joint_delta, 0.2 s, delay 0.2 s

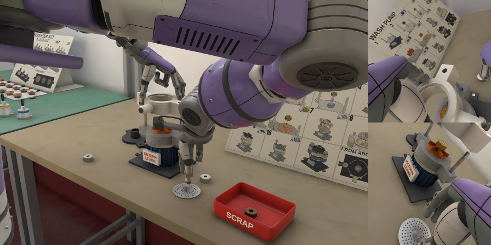R joints 89 57 -115 118 33 -34 51, 389 -140 52, -1 0 -100, 77 64 -1, 34, tips 14 22 124, 24 71 125, 6 71 125, -10 40 66. L joints 107 34 -108 109 62 -46 49, 468 6 187, 0 0 -100, -76 65 0, 83, tips 15 1 125, 24 -99 127, 5 -96 126, -10 -43 56. Torso joints 521. Base. Camera -167 -525 416, 77 55 -33, 59 -81 3

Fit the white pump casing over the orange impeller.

R499500501500499500501501t500500500i500500500m500501500r500500500 L494491503496490495513486t499477501i499509502m501516499r500500500
